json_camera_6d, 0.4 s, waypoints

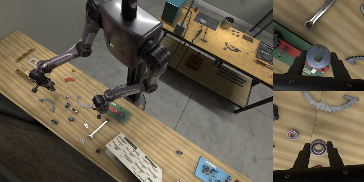R -682 -16 1090, -10 42 90, -97 -24 0, 34. L -263 153 1061, -10 42 90, -99 -9 -7, 49. Base. Camera 1967, 11 -42 -90
{"right": {"position": [-0.682, -0.016, 1.090], "rotation": [-0.221, 0.875, -0.431, -0.970, -0.244, 0.002], "gripper": 0.034}, "left": {"position": [-0.263, 0.153, 1.061], "rotation": [-0.056, 0.903, -0.426, -0.993, -0.095, -0.071], "gripper": 0.049}, "base": [0.000, 0.000, 0.000]}

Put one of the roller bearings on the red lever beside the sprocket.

{"right": {"position": [-0.671, -0.017, 1.084], "rotation": [-0.221, 0.874, -0.433, -0.969, -0.249, -0.008], "gripper": 0.028}, "left": {"position": [-0.252, 0.154, 1.060], "rotation": [-0.065, 0.901, -0.430, -0.991, -0.109, -0.077], "gripper": 0.043}, "base": [-0.061, 0.038, 0.169]}
